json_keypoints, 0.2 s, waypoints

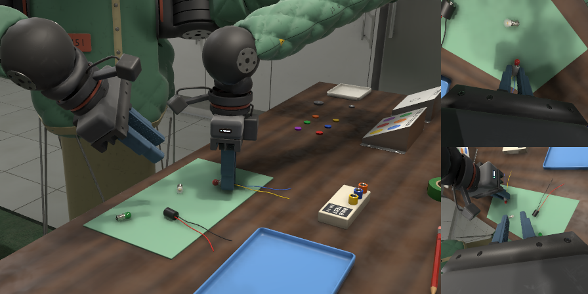R 704 102 112, -23 67 -71, 92 -9 -39, 24. L 639 225 19, 0 0 -100, -96 29 0, 13. Camera 1432 71 400, -91 16 -37, 17 99 1
{"right": {"points": [731.6, 21.7, 196.6, 683.6, 104.1, 120.5, 724.2, 99.9, 103.2]}, "left": {"points": [639.4, 225.4, 139.4, 623.6, 229.9, 19.4, 655.2, 220.1, 19.4]}}

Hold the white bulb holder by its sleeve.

{"right": {"points": [723.1, 47.0, 195.1, 675.2, 128.9, 118.4, 716.0, 125.0, 101.5]}, "left": {"points": [637.0, 251.4, 156.0, 633.4, 233.1, 37.1, 653.4, 230.0, 38.7]}}
